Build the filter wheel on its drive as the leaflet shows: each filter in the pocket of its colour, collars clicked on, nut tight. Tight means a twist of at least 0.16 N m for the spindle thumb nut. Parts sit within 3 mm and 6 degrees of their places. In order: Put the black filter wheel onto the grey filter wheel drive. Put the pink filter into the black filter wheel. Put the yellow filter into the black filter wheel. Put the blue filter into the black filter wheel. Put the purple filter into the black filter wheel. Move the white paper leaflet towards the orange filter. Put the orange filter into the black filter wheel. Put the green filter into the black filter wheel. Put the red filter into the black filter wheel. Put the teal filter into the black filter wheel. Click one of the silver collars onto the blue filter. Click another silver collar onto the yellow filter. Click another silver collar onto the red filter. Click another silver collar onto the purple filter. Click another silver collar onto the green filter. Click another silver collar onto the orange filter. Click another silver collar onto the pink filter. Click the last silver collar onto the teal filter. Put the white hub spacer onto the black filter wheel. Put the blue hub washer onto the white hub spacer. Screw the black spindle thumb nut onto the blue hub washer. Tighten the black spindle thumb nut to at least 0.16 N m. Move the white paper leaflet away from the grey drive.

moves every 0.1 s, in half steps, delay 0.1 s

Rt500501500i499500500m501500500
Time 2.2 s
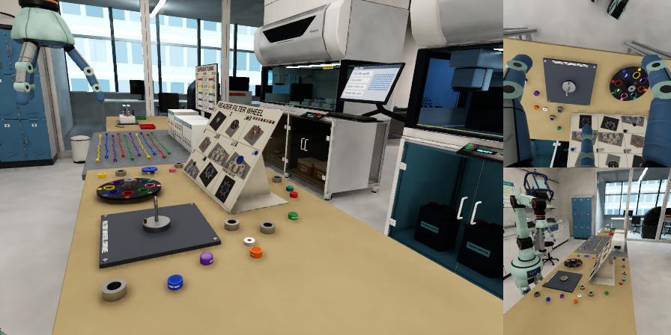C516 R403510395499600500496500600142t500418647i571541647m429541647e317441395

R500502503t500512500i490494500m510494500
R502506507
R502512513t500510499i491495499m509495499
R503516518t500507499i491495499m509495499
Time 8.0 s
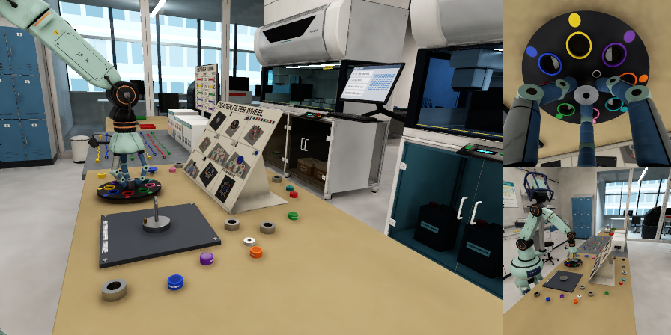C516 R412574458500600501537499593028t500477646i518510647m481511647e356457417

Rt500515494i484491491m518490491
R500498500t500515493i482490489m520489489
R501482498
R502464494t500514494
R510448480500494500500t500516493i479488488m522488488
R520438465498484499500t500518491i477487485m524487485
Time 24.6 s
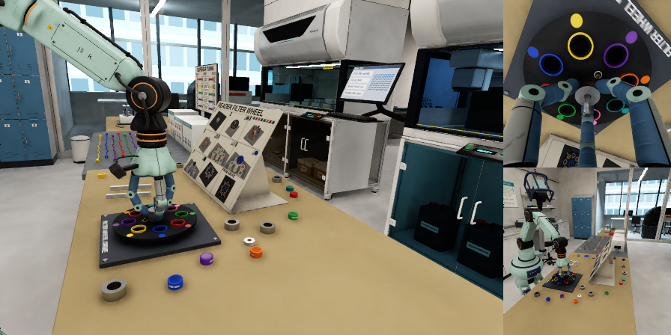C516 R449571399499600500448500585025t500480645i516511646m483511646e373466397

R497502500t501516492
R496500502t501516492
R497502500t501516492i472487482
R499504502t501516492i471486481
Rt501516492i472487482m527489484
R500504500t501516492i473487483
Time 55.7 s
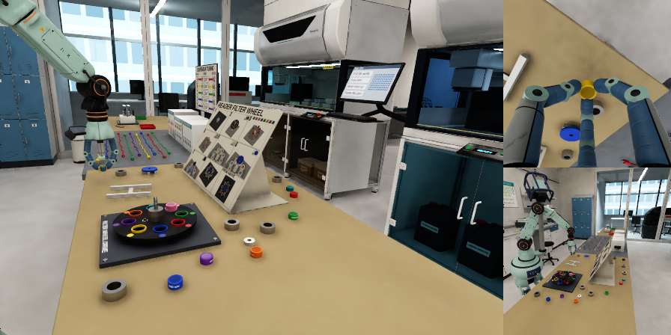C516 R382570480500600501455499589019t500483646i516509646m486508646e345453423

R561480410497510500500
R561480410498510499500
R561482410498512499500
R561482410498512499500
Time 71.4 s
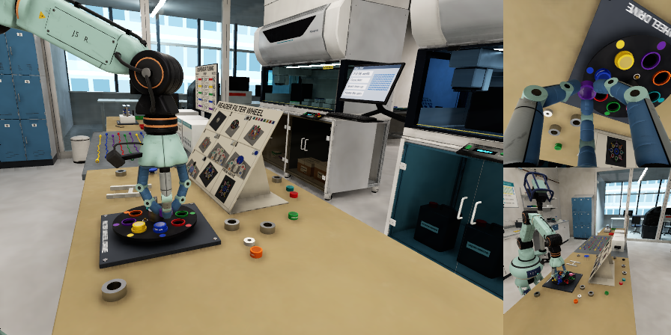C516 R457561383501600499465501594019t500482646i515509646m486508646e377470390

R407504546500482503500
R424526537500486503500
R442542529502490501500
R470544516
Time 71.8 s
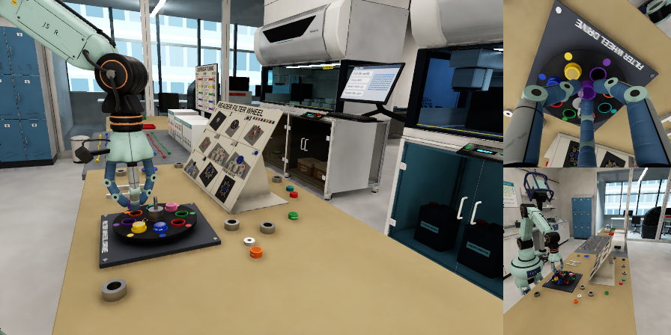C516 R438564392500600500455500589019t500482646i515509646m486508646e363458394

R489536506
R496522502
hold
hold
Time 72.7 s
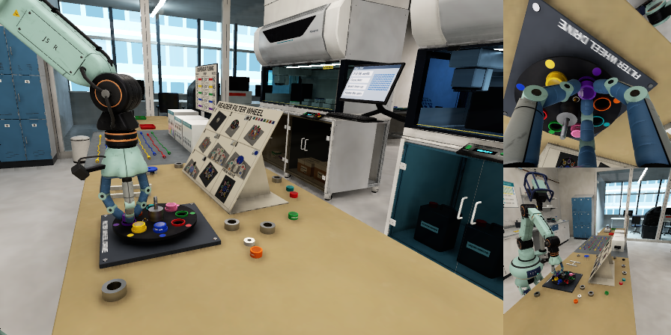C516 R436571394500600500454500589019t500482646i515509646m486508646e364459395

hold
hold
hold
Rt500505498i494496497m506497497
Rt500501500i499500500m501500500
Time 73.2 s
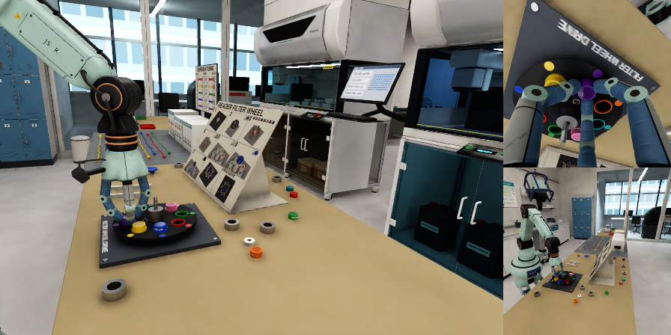C516 R436572394500600500454500589019t500482646i515509646m486508646e365459395

Rt500498500i502501500m498501500
Rt500496500i503502500m497502500
hold
Ri502501500m498501500
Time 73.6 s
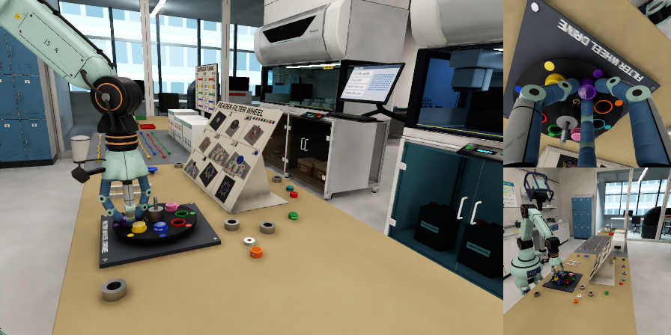C516 R436572394500600500454500589025t500479646i518511646m483510646e365459395

Ri502501500m498501500
Rt500499500m498501500
R500490500
R499474502
R497454513t500493500i506503500m493504500
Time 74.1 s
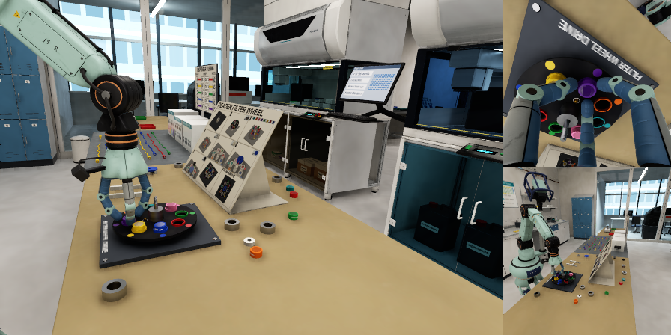C516 R436570394500600500454500589030t500477646i520512646m481512646e364459395

R497440534500502500500
R494436558500506500500
R491436577499512502500
R487442587500516500500
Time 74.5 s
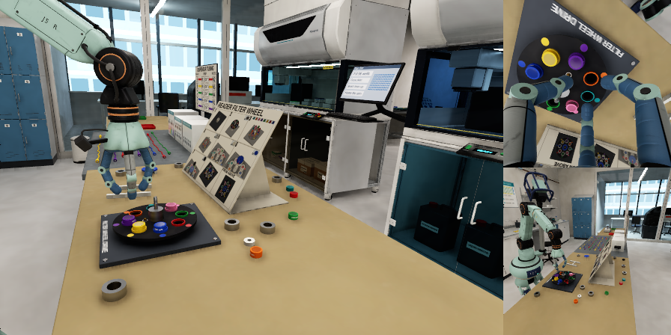C516 R435557403500600500457500590043t500470646i525515646m474515646e358455397

R486446592502518501500
R488446593502520501500
R490448593502520501500
R489446594502520501500
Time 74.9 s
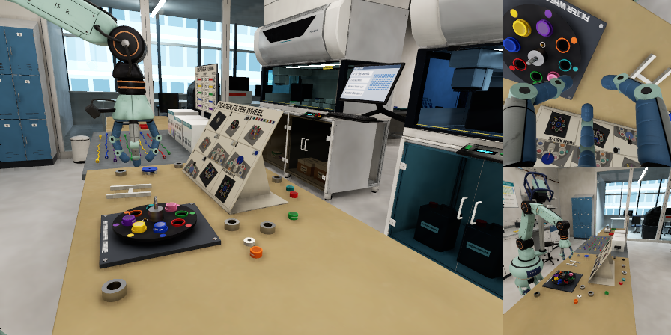C516 R432545423500600499470501595044t500470646i526515646m474515646e353452402

R488448593502520501500
R488448593502518501500
R488446596502518501500
R488446596503520500500
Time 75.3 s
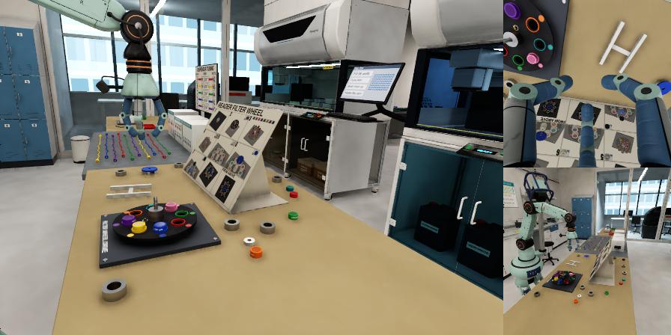C516 R430533444500600499484501599044t500470646i526515646m474515646e352452408

R488448593503520500500
R487448590502520501500
R489448591502518501500
R488448596502518501500
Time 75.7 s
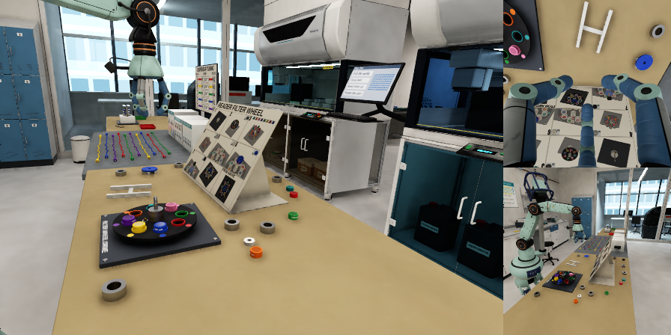C516 R427521465500600500500500600044t500470646i526515646m474515646e354455416

R488448593500520500500
R489452589500516500500
R491456580502510501500
R493464566502506501500
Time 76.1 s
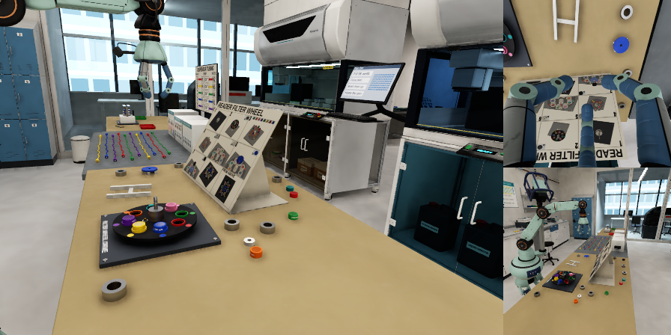C516 R424510485500600499513501599044t500470646i526515646m474515646e359463428

R496476544
R499486526
R499496510
hold
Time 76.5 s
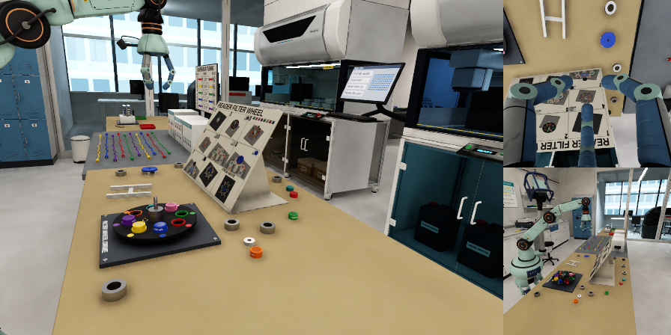C516 R424505494500600500515500599044t500470646i526515646m474515646e363472439

hold
hold
hold
B502499501
B509497502
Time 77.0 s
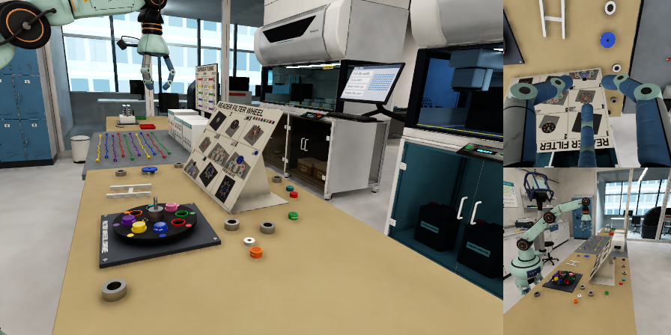C516 R424505493500600500514500599044t500470646i526515646m474515646e363472439

B520493504
B530490506
B539486508
B547484509
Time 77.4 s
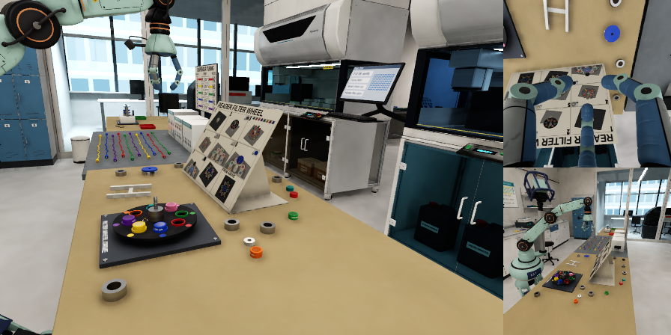C516 R432505492500600500513500599044t500470646i526515646m474515646e370472437

B553482511
B558481512
B560480513
B562479513
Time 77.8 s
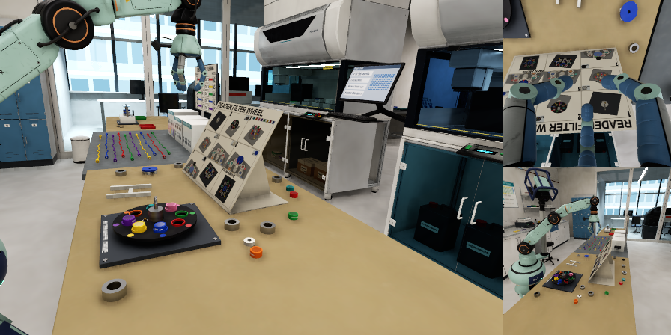C516 R453505489500600500510500600044t500470646i526515646m474515646e392472432

B561479513
B560479512
B556481512
B551483511
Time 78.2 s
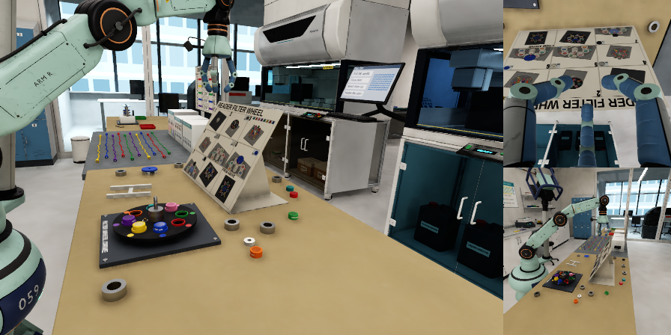C516 R477505486500600500506500600044t500470646i526515646m474515646e418472427

B543485509
B534488507
B526491506
B517494504
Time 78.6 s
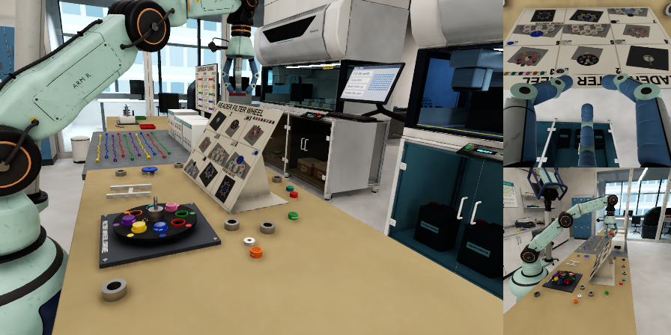C516 R493505485499600500503500600044t500470646i526515646m474515646e437472424

hold
hold
hold
hold
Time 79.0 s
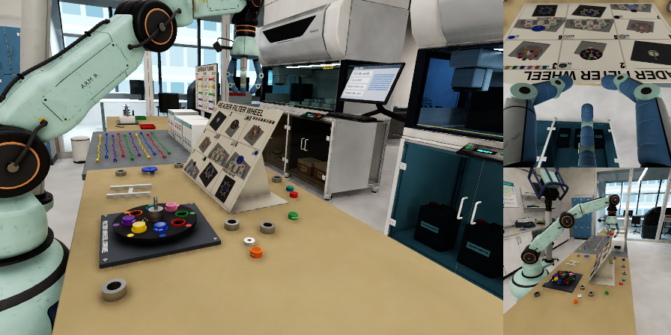C516 R494505485500600500502500600044t500470646i526515646m474515646e441473424

hold
hold
hold
R497518503t500504500i497498500m503498500
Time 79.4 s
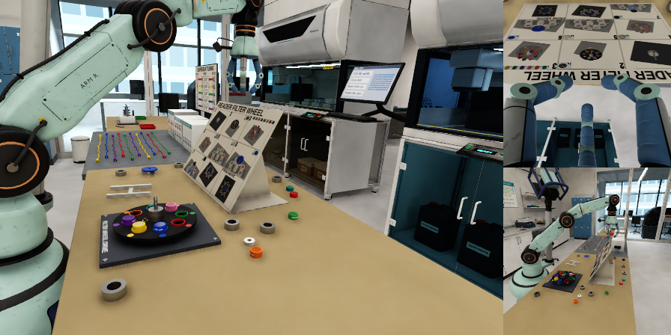C516 R495505485500600500502500600044t500470646i526515646m474515646e441472424

R499536504
R499548504t500501500i499500500m501499500
R499550504501500498500t500503499i495497498m504497499
R497542503t500500501i499500500m501499500
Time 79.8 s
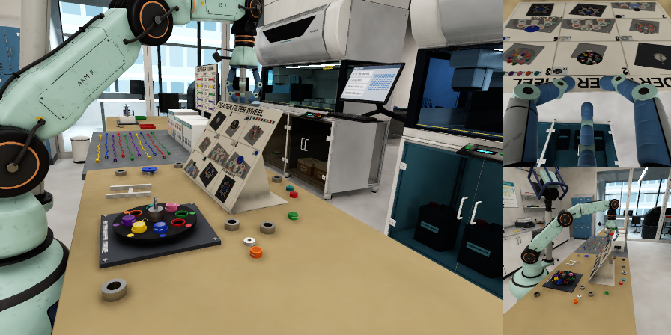C516 R494513486500600500503500600039t500473646i523514646m476514646e440470422

R499530502t500504499i495497498m505497498
R500516500t500509497i490494496m510494496
Rt500499500i502501501m499501501
hold
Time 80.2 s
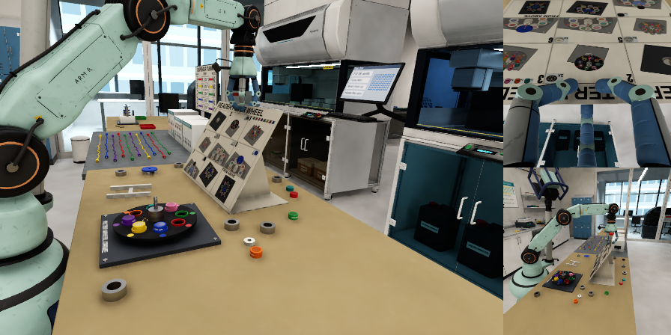C516 R494519486500600500502500600023t500480644i516509644m483510644e439468420

Rt500500502i501500503m499501503
Rt500503501i498499501
Rt500504500i496498500m504498500
Rt500505500i495497500m505497500
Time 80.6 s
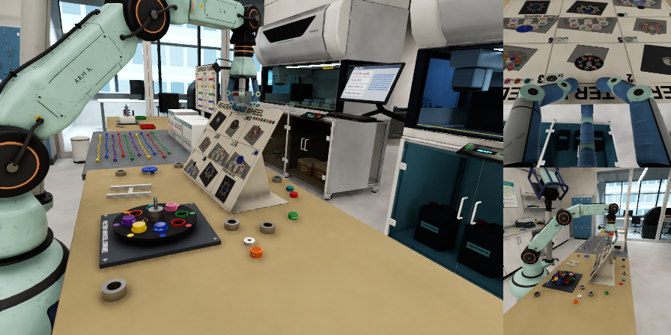C516 R494519486500600500502500600028t500478647i519511647m481511647e439468420

Rt500505500m505497500
Rt500505500i496497500m504497500
Rt500505500i495497500m505497500
Rt500505500i495497500m505497500
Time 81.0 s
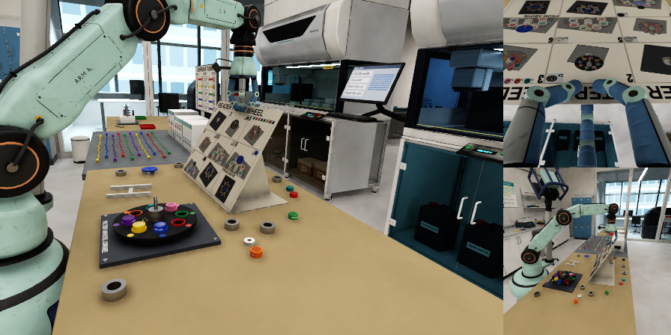C516 R494519486500600500502500600017t500484646i514508647m486508647e439468420

Rt500505500i495497500m501500499
Rt500505500i495497500
Rt500505500i494497499
Rt500505500i494497499
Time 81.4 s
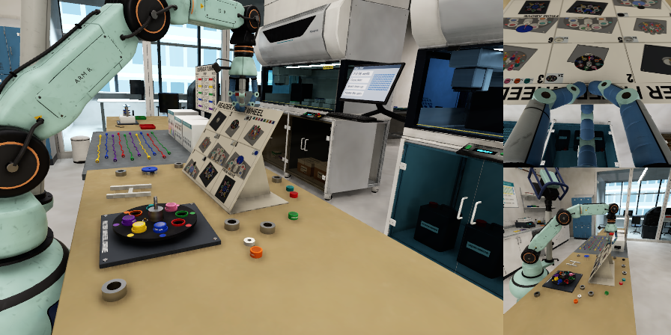C516 R494519486500600500502500600008t500491647i509504647m486508647e439468420

Rt500502500i497499499m502499500
Rt500504497i492496495m508495496
Rt500509494i486493490m514492492
Rt500511493i482491488m517490490
R498498499t500509495i485493491m514492492
R490492494t500507497i488494493m512493494
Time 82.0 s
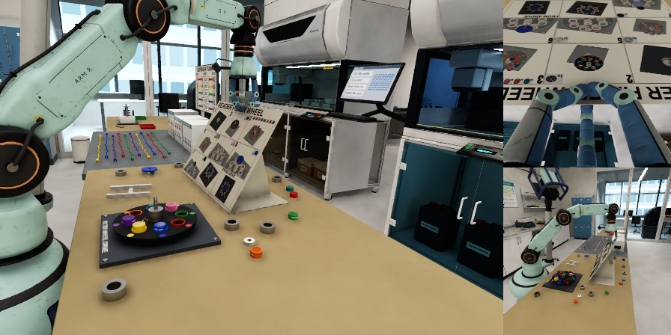C516 R494519486500600500502500600003t500494645i507503646m487507646e439468420

R477486487
R460478478t500507496
R449472471
R438472464i487493492m512493493
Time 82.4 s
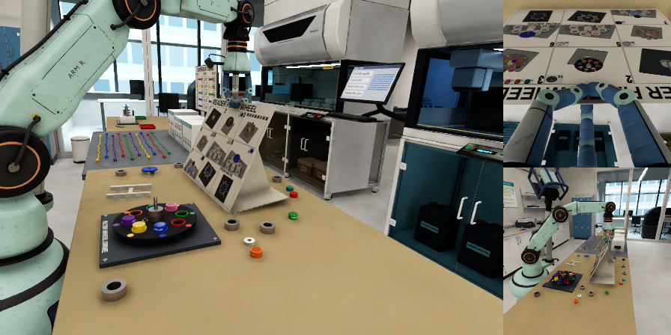C516 R488516483500600500502500600002t500494646i507503646m488507646e435463416

R434472463t500509495i485492491m513493492
R443474468t500510494i484492489m514492491
R457472476i484491489m514492491
R478464486t500511494i484491489
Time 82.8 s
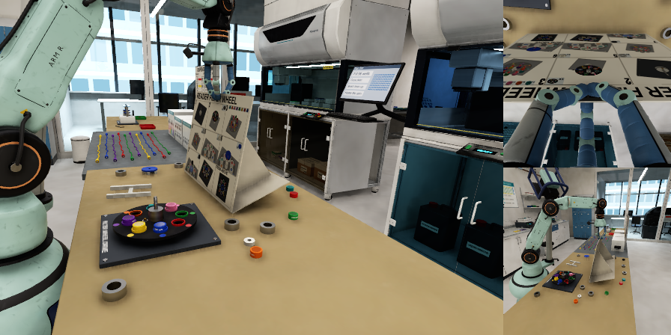C516 R475510476501600500502500600000t500494645i506503646m490506645e426453405

R495460490
R507466477
R517478456500502500500
R527488433500508500500
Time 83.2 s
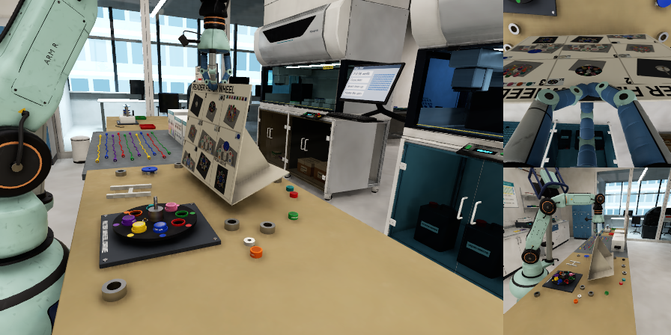C516 R474503471500600500503500600000t500494645i506503646m490506645e424451401

R534492416500514500500
R538496405499520502500
R539498401499524502500
R539498401498526499500
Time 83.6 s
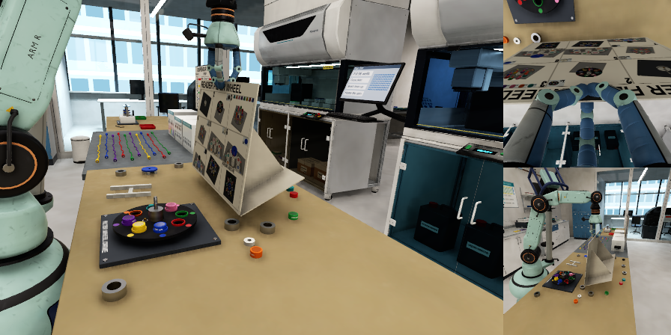C516 R482502452499600500515500599000t500494645i506503646m490506645e422447391

R538498400498526499500
R538498400498526499500
R540498400498528499500
R540498400498528499500
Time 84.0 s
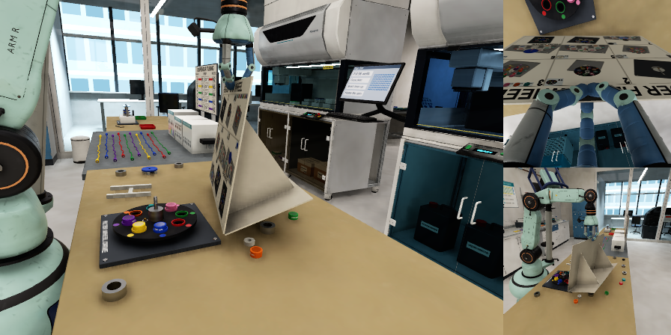C516 R490502430500600501534500594000t500494645i506503646m490506645e418445383

R540498400498526499500
R540498400498526499500
R540498400497526500500
R540498400497528500500
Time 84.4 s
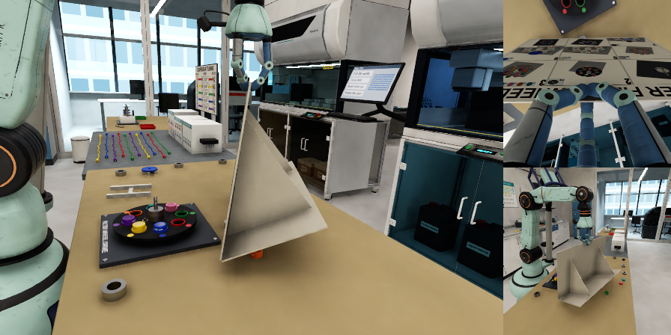C516 R499502408500600501553499585000t500494645i506503646m490506645e416444379

R542500398498528499500
R540500400498526499500
R540498400498526499500
R540498400498526499500
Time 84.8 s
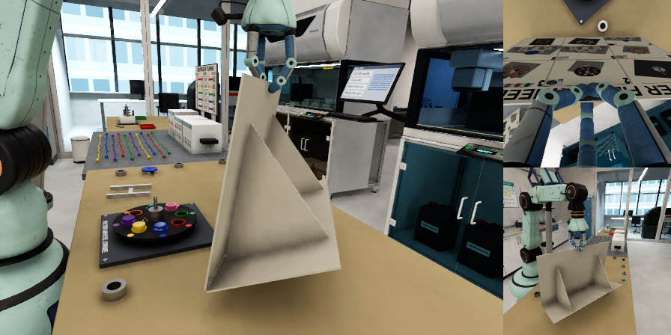C516 R507502385500600501569500572000t500494645i506503646m490506645e420445377

R539500401497524500500
R537502410497520500500
R534504418498514499500
R527508433498508499500
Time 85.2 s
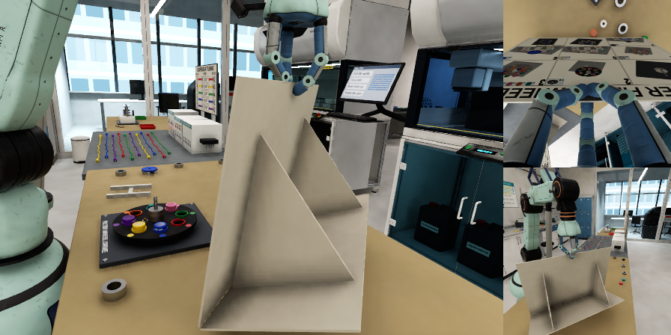C516 R515502364499600501580500560000t500494645i506503646m490506645e428448373

R520514451
R511526475
R508536491
R521532489
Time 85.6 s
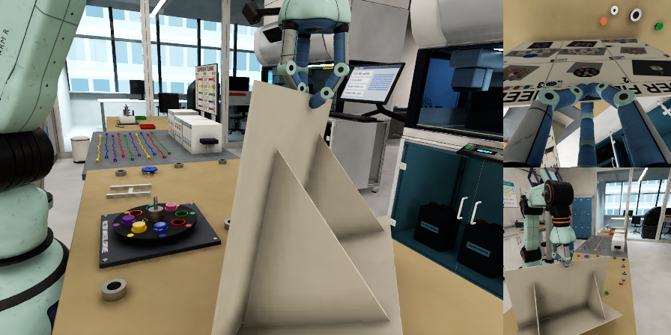C516 R519507355500600501582500558000t500494645i506503646m490506645e434450370

R540526482
R559526475
R569526470
R566530470
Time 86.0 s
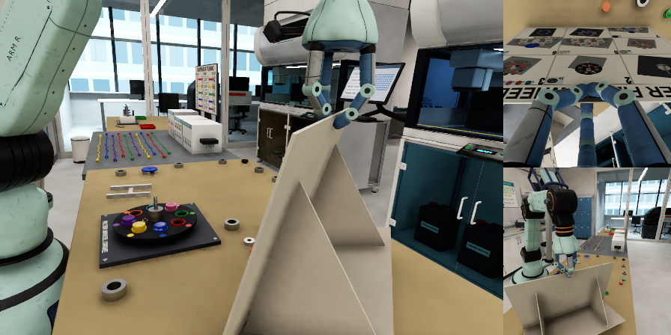C516 R529513350500600500582500558000t500494645i506503646m489506645e442455368

R557530475498500499500m515492491
R540526482
R526520488
R512512495
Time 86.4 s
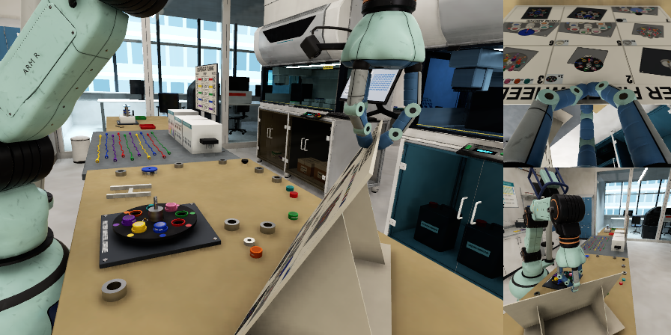C516 R540518345500600500582500558002t500494645i506503646m487507647e455465364

R504506498
hold
hold
R500498500
hold
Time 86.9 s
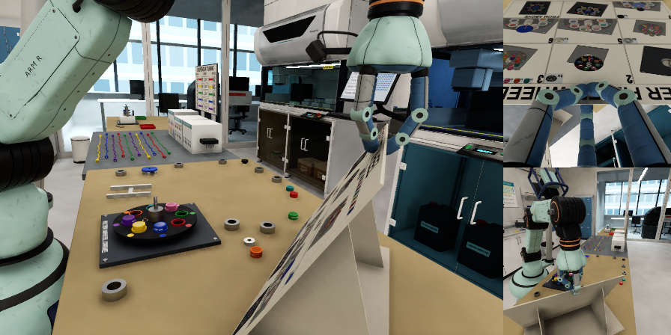C516 R541519345500600500582500558002t500494645i506503646m487507647e457467363

hold
hold
R500498500500500500500
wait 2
Rt500510494i484492489
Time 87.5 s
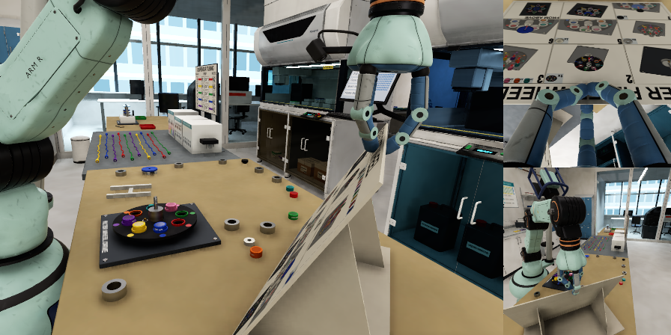C516 R541518345499600500582500558002t500494645i506503646m487507647e457467363

Rt500509494
R500500500t500506495i488495491m514492491
Rt500496499i499502497m506497496
R500500500t500485501i510509500m497502499
Rt500483502i513511502m494504500
Ri513510503m493504501
Rt500495501i507504502m494504501
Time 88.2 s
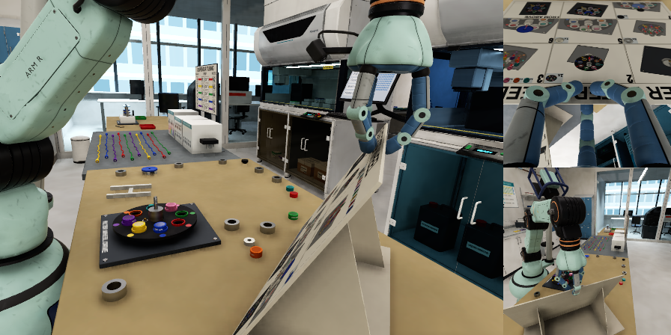C516 R541518344500600500582500558019t500481646i514509646m485509646e457467363

Ri502500500m498502500
Rt500498500i502500500m498501500
R500486500t500496500i504502500m497502500
R503462500i504502500
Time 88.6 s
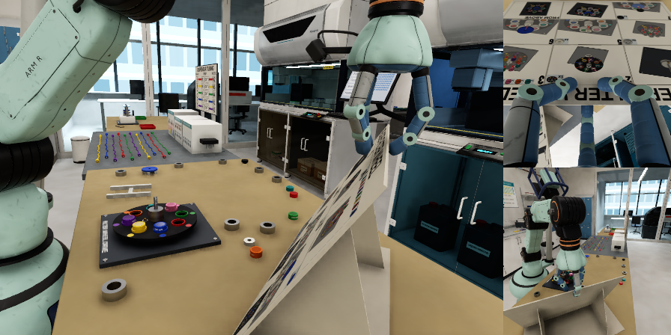C516 R541518344500600500582500558032t500476647i520512647m480512647e457467363

R502446501
R497442503i500500499
R496456502
R497482500i500499500
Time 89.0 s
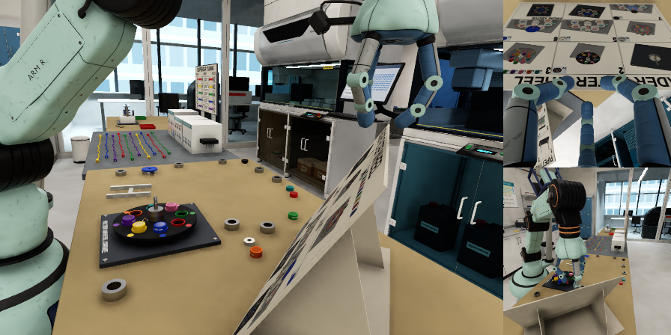C516 R541508345500600500582500558039t500472647i524514647m477514647e460469362

R500498500500500500500
R500500500t500501500
Ri499500500
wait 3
B500503502
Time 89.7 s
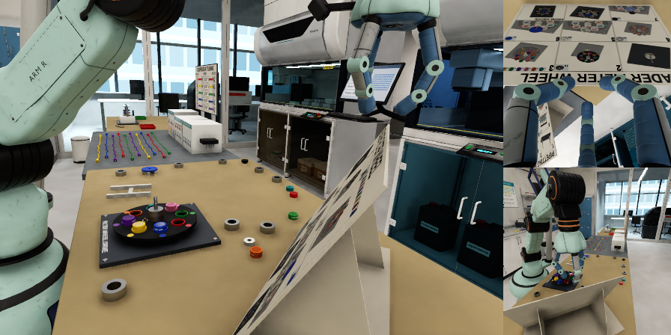C516 R541505345500600500582500558038t500473647i523514647m477514647e460470362

B499507505
B498513508
B497517511
B497521514
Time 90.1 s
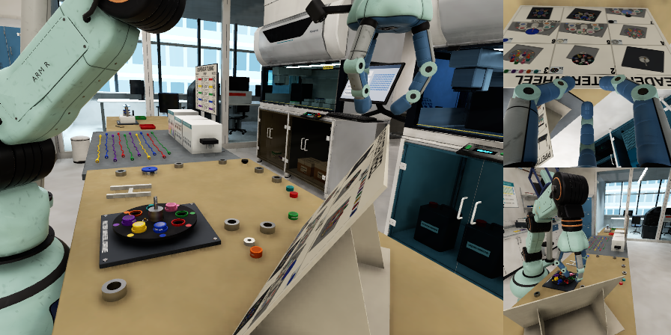C516 R541506349500600500581500559038t500473647i523514647m477514647e459470366

B496525516
B495529519
B495532521
B495534522
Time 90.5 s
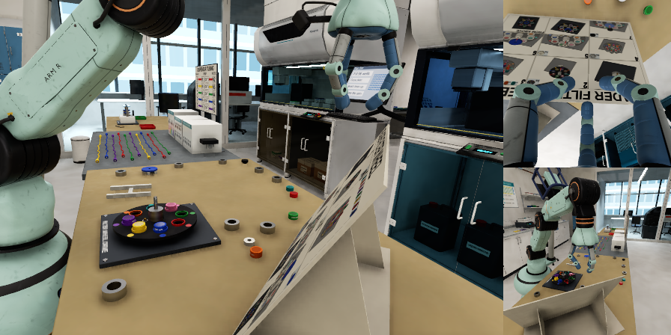C516 R538506367500600500578500563038t500473647i523514647m477514647e456470379

B494535522
B494536523
B494537524
B494536524
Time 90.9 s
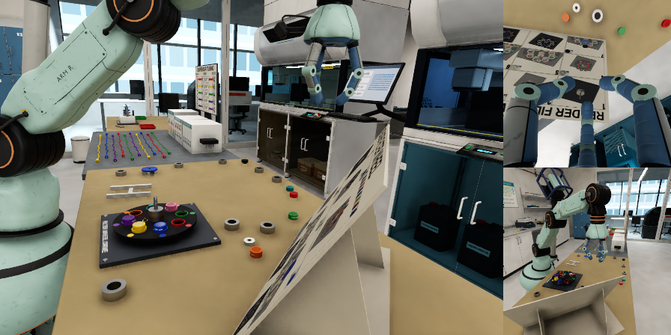C516 R533506391500600500573500568038t500473647i523514647m477514647e451470397

B494534523
B494533522
B495532521
B496529519
